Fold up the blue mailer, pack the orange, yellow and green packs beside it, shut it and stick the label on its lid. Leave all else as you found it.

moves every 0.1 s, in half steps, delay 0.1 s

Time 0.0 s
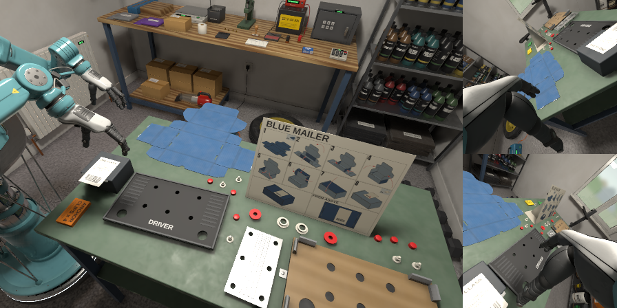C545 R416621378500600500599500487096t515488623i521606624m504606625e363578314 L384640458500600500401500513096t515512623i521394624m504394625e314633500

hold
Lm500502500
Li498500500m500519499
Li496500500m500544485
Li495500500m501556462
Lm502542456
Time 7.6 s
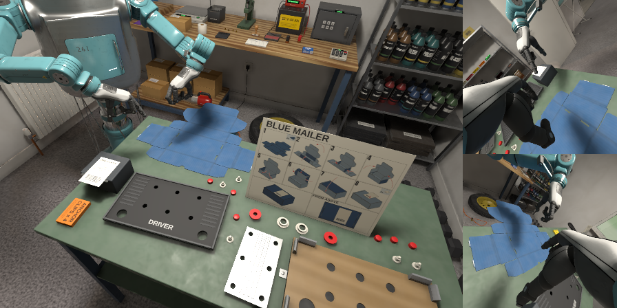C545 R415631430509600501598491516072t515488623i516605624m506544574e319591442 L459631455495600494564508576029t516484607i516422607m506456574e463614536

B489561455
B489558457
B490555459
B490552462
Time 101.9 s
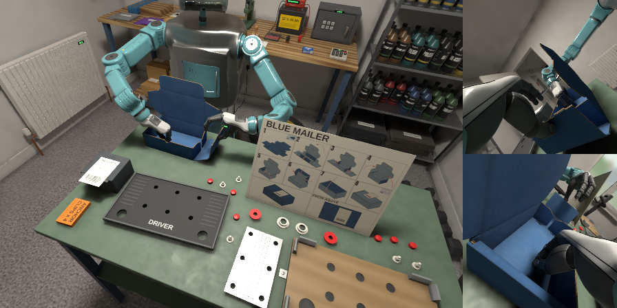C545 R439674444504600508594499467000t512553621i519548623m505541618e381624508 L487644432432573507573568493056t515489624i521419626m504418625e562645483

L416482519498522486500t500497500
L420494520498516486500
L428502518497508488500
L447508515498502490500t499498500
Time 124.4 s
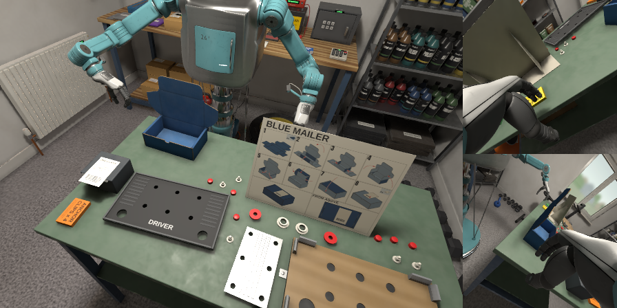C545 R393649473510599495590489457041t515519624i522575625m504575625e378607551 L576659440493600499523503597076t515499624i521408626m504408625e604626531

B524551474
B521544478
B516535482
B511525487
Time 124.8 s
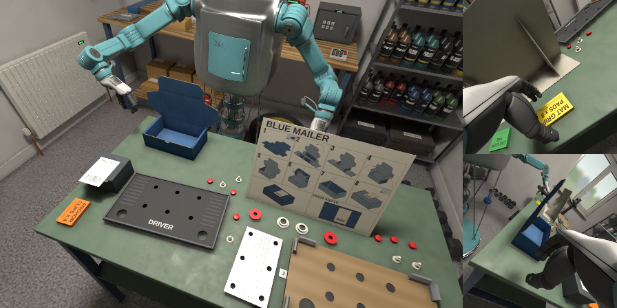C545 R403649464509599494586489451041t515519624i522575625m504575625e393607544 L582659418492600500530502595076t515499624i521408626m504408625e617626508

B506513493
hold
hold
hold
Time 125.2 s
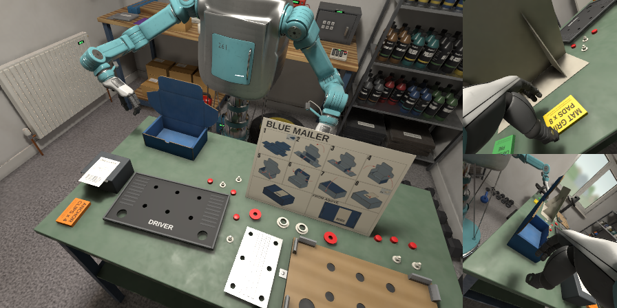C545 R404649463509599494586489450041t515519624i522575625m504575625e396607543 L583659415493600500531503595076t515499624i521408626m504408625e619626504

hold
hold
hold
hold
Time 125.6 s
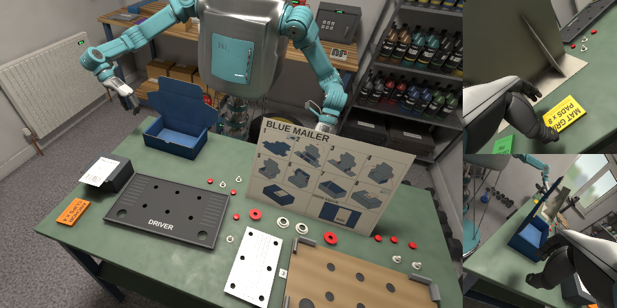C545 R404649463509599494586489450041t515519624i522575625m504575625e395607543 L583659415492600500531503595076t515499624i521408626m504408625e619626504

L503538499
L507572499
L504574500
L502554501498500499500
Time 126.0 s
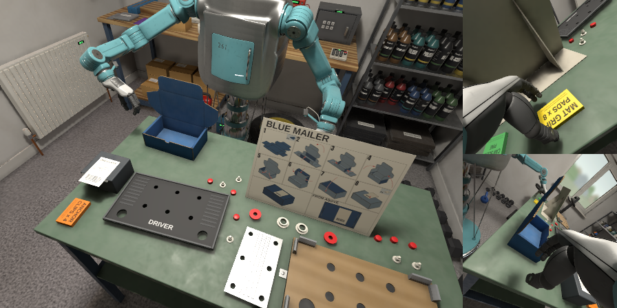C545 R404649463509599494586489450041t515519624i522575625m504575625e396607543 L584670415492600500531502595076t515499624i521408626m504408625e616628506

L500530500
hold
L500502500
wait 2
Lt500495500i500503500m500505500
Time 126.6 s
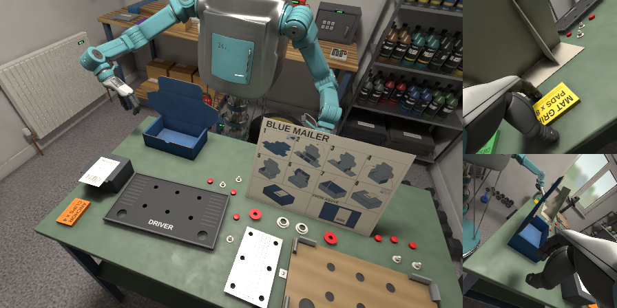C545 R404649463509599494586489450041t515519624i522575625m504575625e396607543 L584674415493600499531503595076t515499624i521408626m504408625e615629507

hold
Li500503500m500505500
Lt500495500i500503500m500505500
Lt500495500i500503500m500505500
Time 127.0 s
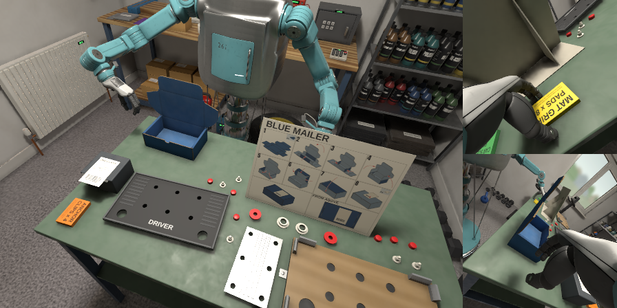C545 R404649463509599494586489450041t515519624i522575625m504575625e396607543 L584674415493600499531503595069t515496624i521412626m504414625e615629507

Lt500495500i500503500m500505500
Lt500495500i500503500m500505500
Lt500494500i500504500m500505500
Lm500505500
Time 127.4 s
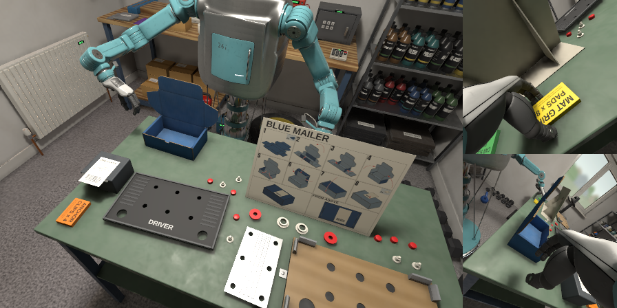C545 R404649463509599494586489450041t515519624i522575625m504575625e396607543 L584674415493600499531503595060t515493624i521416626m504420625e615629507

Lt500494500i500504500m500505500
Lt500494500i500504500m500505500
Lt500499500i500504500m500500499
Li500505499
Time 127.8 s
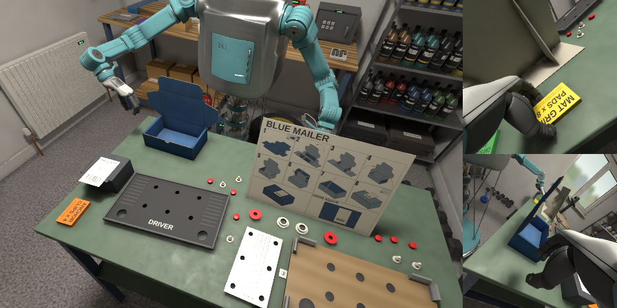C545 R404649463509599494586489450041t515519624i522575625m504575625e396607543 L584674415493600499531503595054t515490624i521420626m504423626e615629507

Li500505500
Lt500498500i500501500
Lt501494500i500502500m500501500
Lt501489500i500505499m500503500
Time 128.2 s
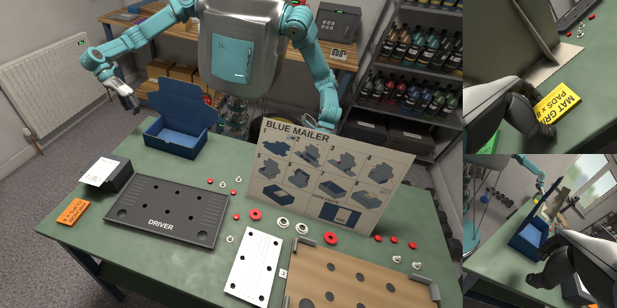C545 R404649463509599494586489450041t515519624i522575625m504575625e396607543 L584674415493600499531503595053t515490624i521422626m504422625e615629507

Lt501487500i500507499
Lm500503500
Li500507499m500504499
Lt501488499
hold
Lm500504500
L500482500
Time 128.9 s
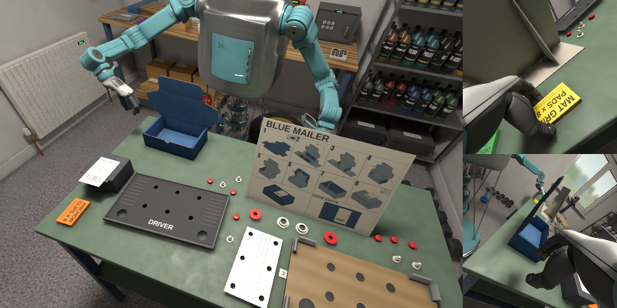C545 R404649463509599494586489450041t515519624i522575625m504575625e396607543 L584674415493600500531503595051t515489625i521423625m504423625e615629507

L500444500
L482418501499506502500
L450418503499516502500
L426426503500524500500
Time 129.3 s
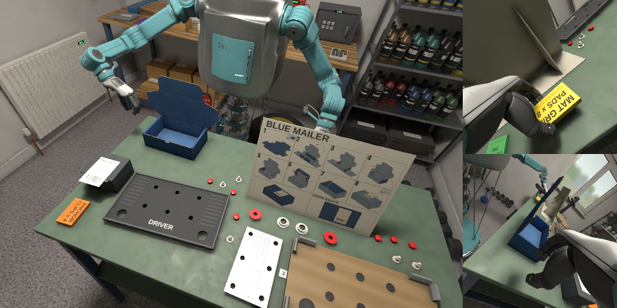C545 R404649463509599494586489450041t515519624i522575625m504575625e396607543 L579660415492600499536503593051t515489625i521423625m504423625e619626503

L414430505500528500500
L412430506500530500500
L412430506502530501500
L412430506502530501500
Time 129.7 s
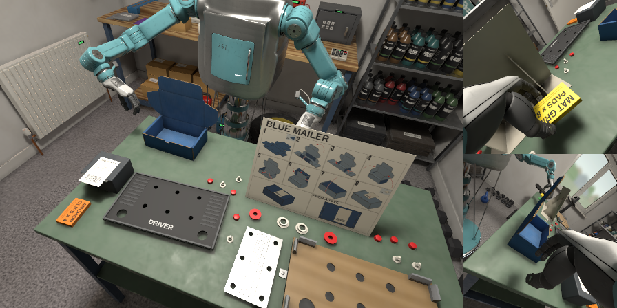C545 R404649463509599494586489450041t515519624i522575625m504575625e396607543 L561645417493600501555503584051t515489625i521423625m504423625e619623489

L412432506499530502500e475484416
L412432506499530502500e464486415
L410430505499530502500e453482410
L409436507502530501500e443482412
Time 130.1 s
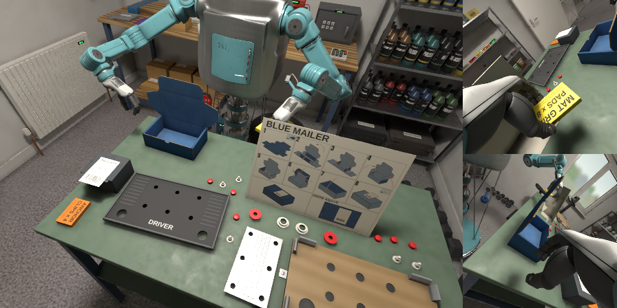C545 R404649463509599494586489450041t515519624i522575625m504575625e395607543 L542630418493600502572503569051t515489625i521423625m504423625e612619470

L405448509502530501500
L399462513501530503500
L393476517499530502500
L390486520499530502500
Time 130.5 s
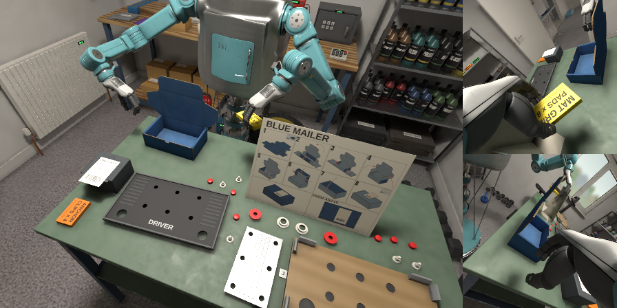C545 R404649463509599494586489450041t515519624i522575625m504575625e395607543 L521622420494600505585502552051t515489625i522423625m504423625e596617455

L387490521499530502500
L390490520499530502500
L390490520499530502500
L389490522501530503500
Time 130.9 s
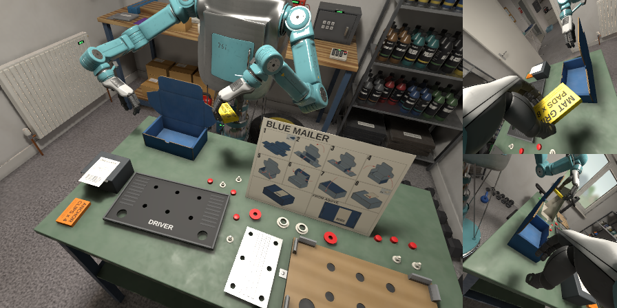C545 R404649463509599494586489450041t515519624i522575625m504575625e395607543 L497620424495600505595503531051t515489625i522423625m504423625e576615447

L391490522502528501500
L391490521500528500500
L390490520499530502500
L389490522499530502500e413458493
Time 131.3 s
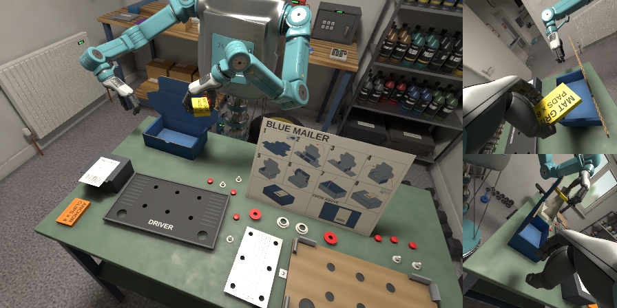C545 R404649463509599494586489450041t515519624i522575625m504575625e395607543 L473618429497600507599502510051t515489625i522423625m504423625e555610444

L389490522499530502500e413450497
L403506519499528502500
L425532520499528502500
L453562520501530503500
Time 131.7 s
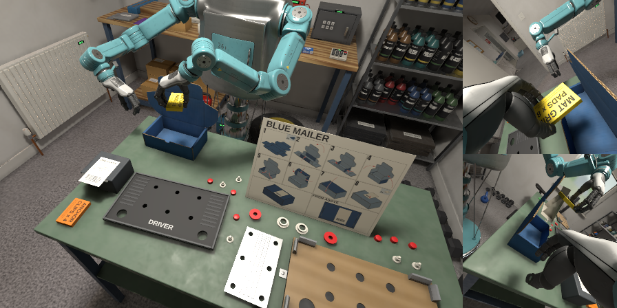C545 R404649463509599494586489450041t515519624i522575625m504575625e396607543 L453620433499600507599502488051t515489625i522423625m504423625e539602445

L476590520501530503500
L489608519499528502500
L493612521500528500500
L495596520500526500500
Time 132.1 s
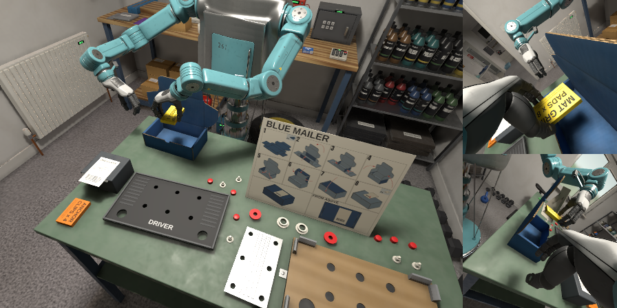C545 R404649463509599494586489450041t515519624i522575625m504575625e396607543 L449641438500600508594503467051t515489625i522423625m504423625e535608451

L496572514500520500500e491506509
L498542508499512502500e496496498
L499516502
hold
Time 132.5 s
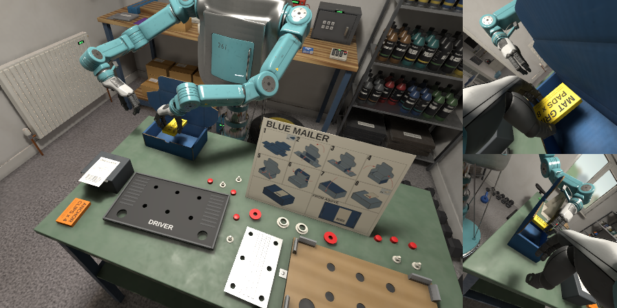C545 R404648463509599494586489450041t515519624i522575625m504575625e396607543 L448651440500600507591503458051t515489625i522423625m504423625e534608452

hold
hold
hold
L504534506
L506568511
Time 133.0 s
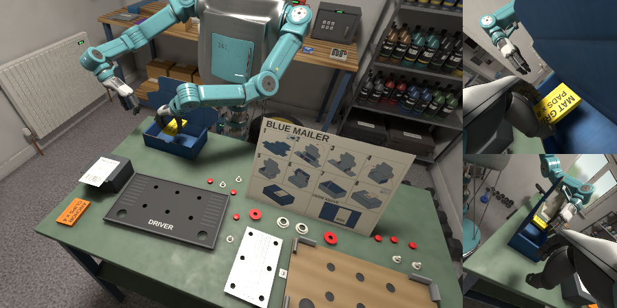C545 R404649463509599494586489450041t515519624i522575625m504575625e396607543 L449654440499600507591504458051t515489625i522423625m504423625e534609452

L504584511e498520514
L500580504e492504507
L500562500e489498504
L500540500500500500500e490496502
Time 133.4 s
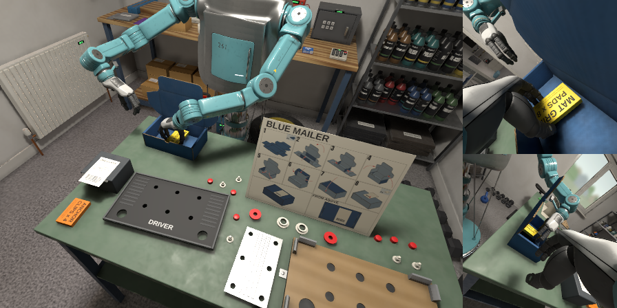C545 R404649463509599494586489450041t515519624i522575625m504575625e396607543 L449670441500600508591503458051t515489625i522423625m504423625e533612455

L500520500t500488499m501505499e495494497
L501508498e497494497
Le501498498
hold
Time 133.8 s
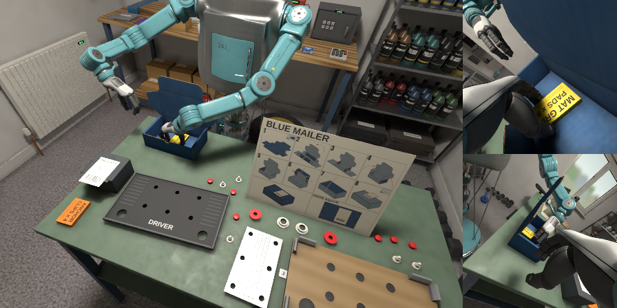C545 R404649463509599494586489450041t515519624i522575625m504575625e396607543 L449673441500600508591503458051t515489625i522423625m505423625e532611455

hold
Lt500493500i499504500m500503499
Lt500499500i500501500m500501500
Lt500501500i500499500m500499500
Lt500502500i500498500m500498500
Lt500502500i500498500m500498500
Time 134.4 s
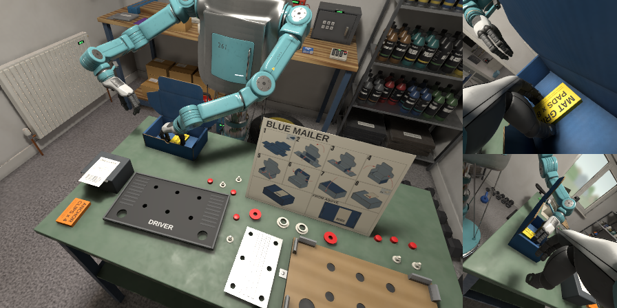C545 R404649463509599494586489450041t515519624i522575625m504575625e396607543 L449673441500600507591503458053t515490625i522421625m505422626e532611454

Lt500503500i500497500m500497500
Lt500507500i500492500m500492500
Lt501507500
Lt501507500
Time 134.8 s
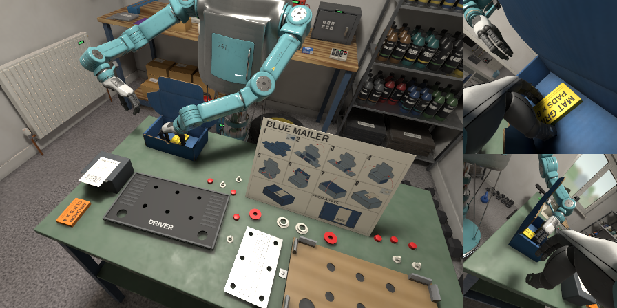C545 R404649463509599494586489450041t515519624i522575625m504575625e396607543 L449673441500600508591503458065t515495625i522414626m505415626e532611454

hold
Lm499499500
Lt500502499
Lt500501499
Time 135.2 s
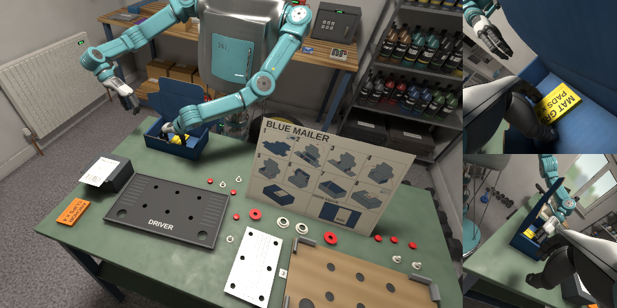C545 R404649463509599494586489450041t515519624i522575625m504575625e396607543 L449673441500600508591503458071t515499625i522413626m504413626e532611455

Lt500500499
Lt500499500
L500484500t500502500i500497500m500497500
L499446502
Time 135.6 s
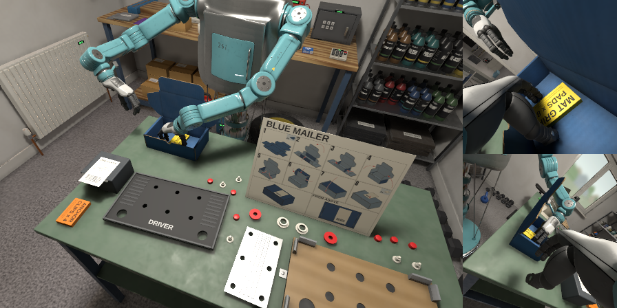C545 R404649463509599494586489450041t515519624i522575625m504575625e396607543 L449672441500600508591503458072t515499624i522412626m504412626e533611454

L500416500t500499501
L500406500t500497501
L518422495500496500500
L557452482500488500500t500498500e574498464
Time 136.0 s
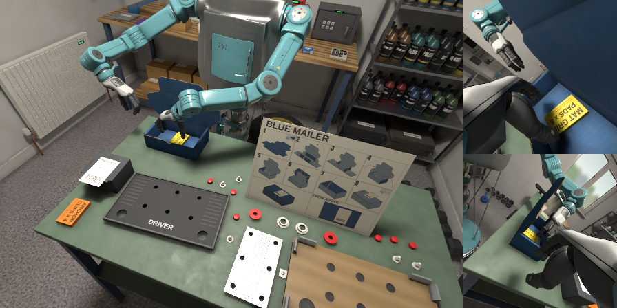C545 R404649463509599494586489450041t515519624i522575625m504575625e396607543 L450654441500600507591503459073t515498625i522410626m504410626e538607448

L592478472503480499500e609510464
L607490468503476499500
L607492468500476500500
L606494470500478500500
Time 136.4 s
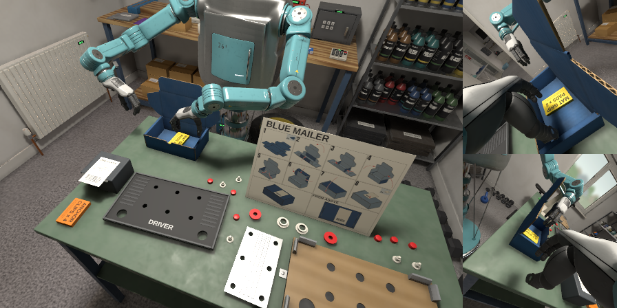C545 R404649463509599494586489450041t515519624i522575625m504575625e396607543 L471651435498600507597503474072t516497625i522410626m504410626e563609443

L608498475502478501500
L611502483502476501500
L612504490501476498500
L612506492501476498500
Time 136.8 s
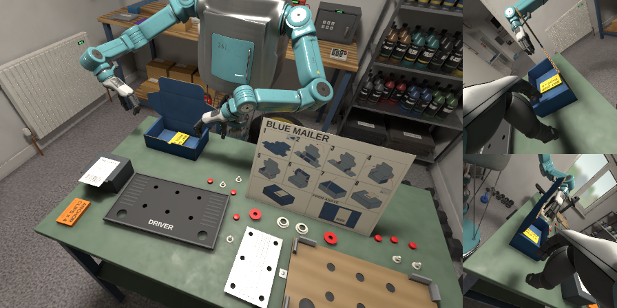C545 R404649463509599494586489450041t515519624i522575625m504575625e396607543 L495651431497600507600504492072t516497625i522410626m504410626e588609446

L612506490501476498500
L612506490500478500500
L612506492500478500500
L612506492501476498500
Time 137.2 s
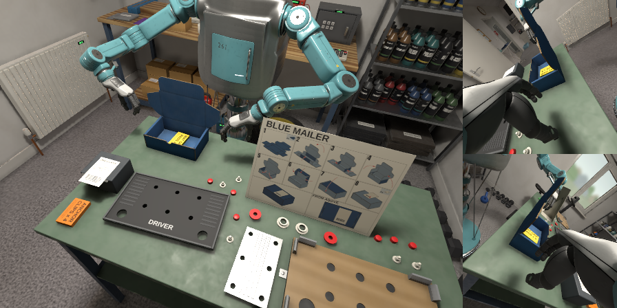C545 R404649463509599494586489450041t515519624i522575625m504575625e396607543 L519652429496600506600504509072t516497625i522410626m504410626e611603454

L612504492501476498500
L611504489500476500500
L611506489500476500500
L611506487500478500500
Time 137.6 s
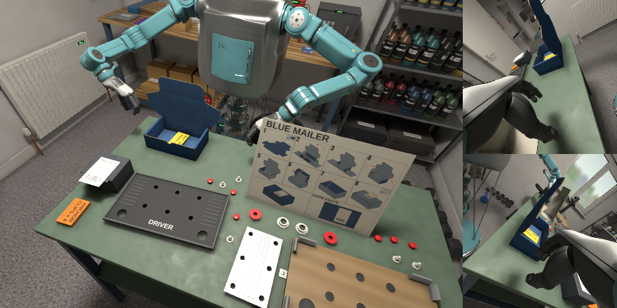C545 R404649463509599494586489450041t515519624i522575625m504575625e396607543 L542653427495600505596504527072t516497625i522410626m504410626e628587464

L612506481500478500500
L610508471501476498500
L606508465501476498500
L606508465500476500500
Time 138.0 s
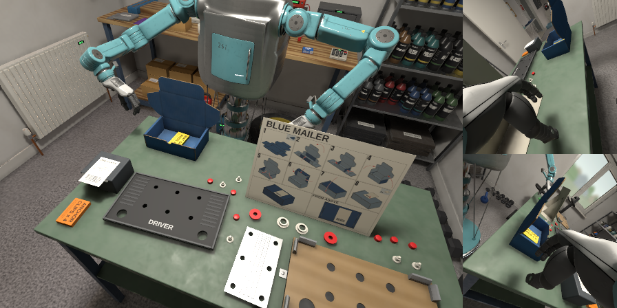C545 R404649463509599494586489450041t515519624i522575625m504575625e396607543 L566654422494600505590503543072t516497625i522410626m504410626e634569470

L607506463500476500500
L607506463500476500500
L606508465500476500500
L606508465500476500500
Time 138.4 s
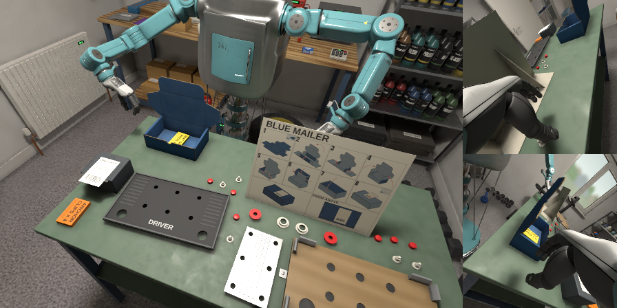C545 R404649463509599494586489450041t515519624i522575625m504575625e396607543 L589656415493600503581504558072t516497625i522410626m504410626e636563474

L606508465500476500500
L606506465500476500500
L602508459500476500500
L593508446501476498500
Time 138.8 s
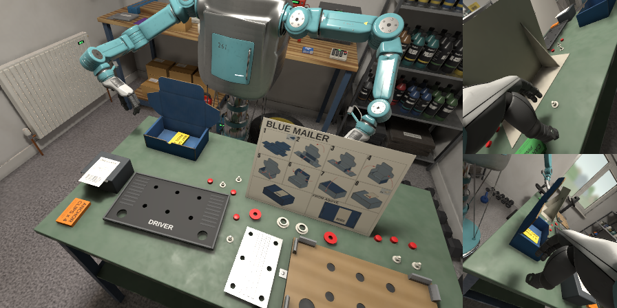C545 R404649463509599494586489450041t515519624i522575625m504575625e396607543 L611657407492600502570504572072t516497625i522410626m504410626e637565475

L584508433501476498500
L580508422501476498500
L567508432500480500500
L540504461498486499500
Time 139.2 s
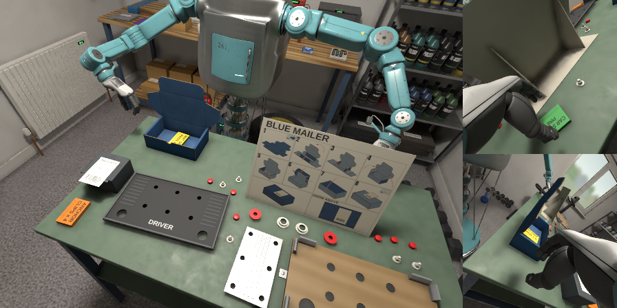C545 R404649463509599494586489450041t515519624i522575625m504575625e396607543 L628659392492600502557503582072t516497625i522410626m504410626e633576469

L516500483
hold
L501502498
hold
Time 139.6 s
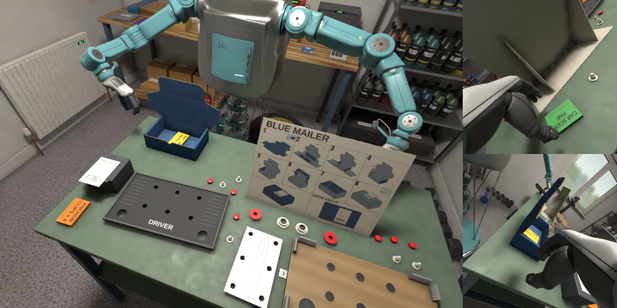C545 R404649463509599494586489450041t515519624i522575625m504575625e396607543 L630659390492600501555504583072t516497625i522410626m504410626e632578468

hold
L505536504
L508570506
L505574503
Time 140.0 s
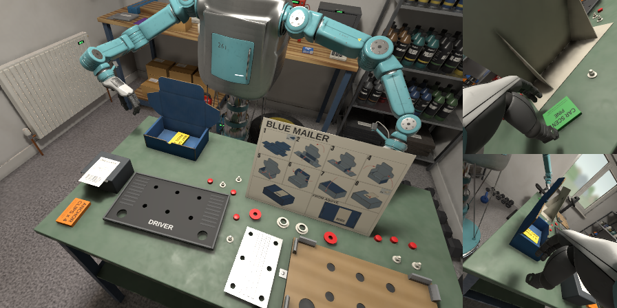C545 R404649463509599494586489450041t515519624i522575625m504575625e396607543 L631666391492600501555504583072t516497625i522410626m504410626e630583466

L502554501
L499530502
L502512501
hold
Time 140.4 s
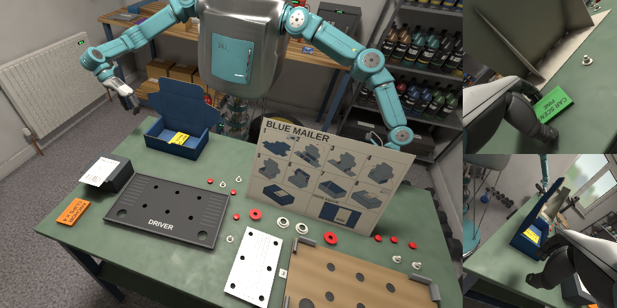C545 R404649463509599494586489450041t515519624i522575625m504575625e396607543 L631674391492600501555504584072t516497624i522410626m504410626e627589464

Lt499500500
L500504500
hold
Lt499497500i500502500m500503500
Lt499495500i500504500m500505500
Li500504500
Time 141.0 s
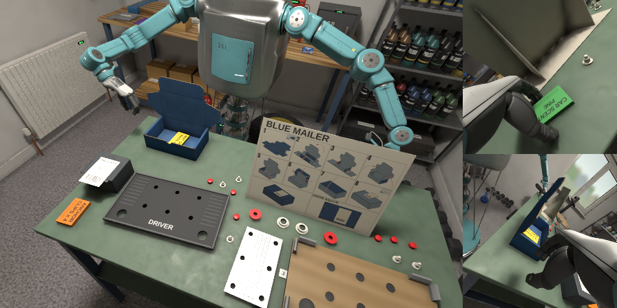C545 R404649463509599494586489450041t515519624i522575625m504575625e396607543 L631674391493600501555503584069t516496624i522412626m504412626e627589464

Lt499495500i500505500m500505500
Lt499495500i500505500m500505500
Lt499495500i500505500m500505500
Lt499495500i500505500m500505500
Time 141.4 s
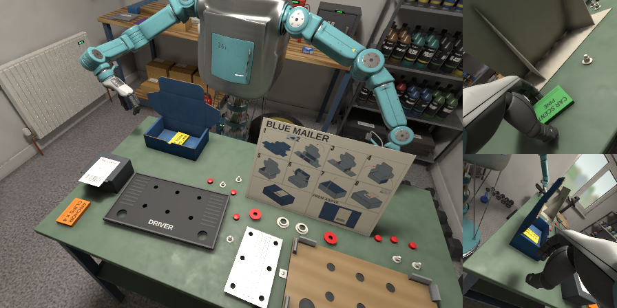C545 R404649463509599494586489450041t515519624i522575625m504575625e396607543 L631674391493600501555503584062t516495624i522418626m504418626e627589464

Lt499494500i500505500m500505500
Li500505500m500506500
Lt499494500i500505500m500506500
Lt500494500i500505500m500506500
